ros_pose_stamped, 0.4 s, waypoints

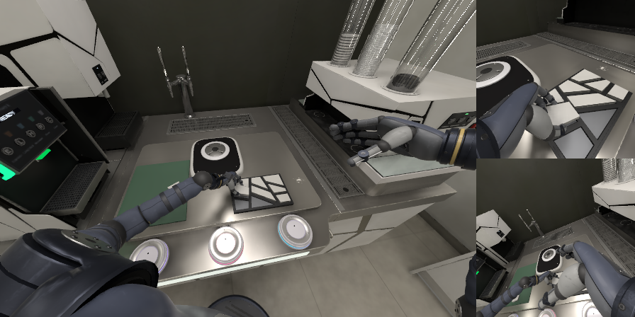R 468 -74 1383, -23 85 -47, 97 25 -2, 96, tips 15 -12 123, 21 106 124, 4 106 125, -13 107 122, -28 104 102. L 541 196 974, 9 -56 -83, -99 -16 0, 28, tips 15 -17 124, 15 -74 125, 6 -45 63, -10 -43 56, -22 -42 51. Camera 126 32 1596, 67 28 -69, 39 -92 0
right_pose: {position: {x: 0.4683, y: -0.0735, z: 1.3828}, orientation: {x: -0.530, y: -0.675, z: -0.310, w: 0.410}}
right_gripper: {position: 0.0960}
right_thumb: {thumb_x: 0.0150, thumb_y: -0.0120, thumb_z: 0.1231}
right_index: {index_x: 0.0211, index_y: 0.1056, index_z: 0.1242}
right_middle: {middle_x: 0.0039, middle_y: 0.1062, middle_z: 0.1253}
right_ring: {ring_x: -0.0125, ring_y: 0.1067, ring_z: 0.1216}
right_little: {little_x: -0.0281, little_y: 0.1043, little_z: 0.1022}
left_pose: {position: {x: 0.5409, y: 0.1963, z: 0.9741}, orientation: {x: 0.728, y: -0.619, z: 0.225, w: 0.190}}
left_gripper: {position: 0.0275}
left_thumb: {thumb_x: 0.0147, thumb_y: -0.0167, thumb_z: 0.1244}
left_index: {index_x: 0.0148, index_y: -0.0736, index_z: 0.1252}
left_middle: {middle_x: 0.0065, middle_y: -0.0449, middle_z: 0.0627}
left_ring: {ring_x: -0.0101, ring_y: -0.0431, ring_z: 0.0559}
left_little: {little_x: -0.0220, little_y: -0.0417, little_z: 0.0510}

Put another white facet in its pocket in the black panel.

right_pose: {position: {x: 0.4684, y: -0.0736, z: 1.3828}, orientation: {x: -0.530, y: -0.675, z: -0.310, w: 0.410}}
left_pose: {position: {x: 0.5409, y: 0.1977, z: 0.9629}, orientation: {x: 0.724, y: -0.622, z: 0.228, w: 0.192}}
left_gripper: {position: 0.0125}
left_thumb: {thumb_x: 0.0154, thumb_y: -0.0305, thumb_z: 0.1224}
left_index: {index_x: 0.0163, index_y: -0.0602, index_z: 0.1224}
left_ring: {ring_x: -0.0102, ring_y: -0.0433, ring_z: 0.0558}
left_little: {little_x: -0.0217, little_y: -0.0417, little_z: 0.0509}
